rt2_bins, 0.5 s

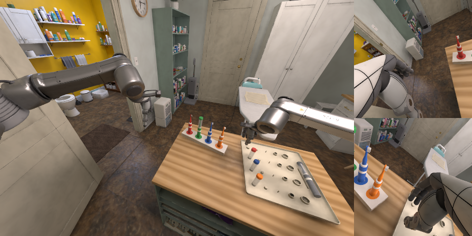R 575 -425 200, 2 -1 -100, 90 -43 2, 36, tips 14 24 134, 26 77 135, 7 77 135, -11 44 71. L 638 92 338, 0 0 -100, -100 0 0, 104, tips 9 10 133, 25 -112 135, 6 -113 135, -11 -113 131. Base. Camera 144 -10 664, 82 -7 -57, -8 -100 0

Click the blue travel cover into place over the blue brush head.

0 82 85 80 128 127 128 167 128 128 128 128 128 128 128 128 128 128 128 128 128 128 128 128 128 128 0 128 128 128 128 128 128 128 128 128 128 128 128 128 128 128
